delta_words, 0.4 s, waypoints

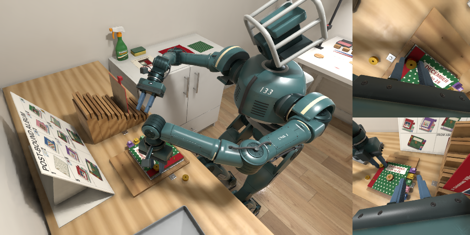R -124 605 720, -34 58 -74, -91 0 42, 28. L -56 699 501, 0 100 1, -88 0 47, 33. Base. Camera 749, 2 67 74, 100 -2 0

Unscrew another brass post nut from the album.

R right 0 L right 0 cw 55 tipleft 1
